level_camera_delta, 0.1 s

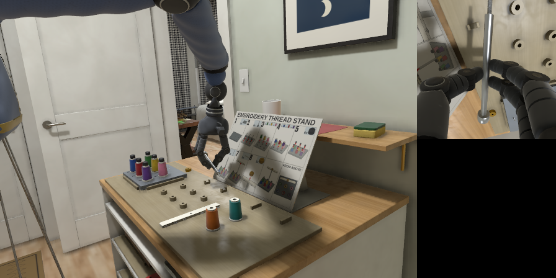R -15 311 1030, -14 99 10, -96 -11 -27, 5, tips 0 -15 176, 15 12 178, -15 13 177. Camera 422, -2 21 98, 100 8 0

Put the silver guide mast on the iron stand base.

R492479510505523514495t500522490i500481492m500483492
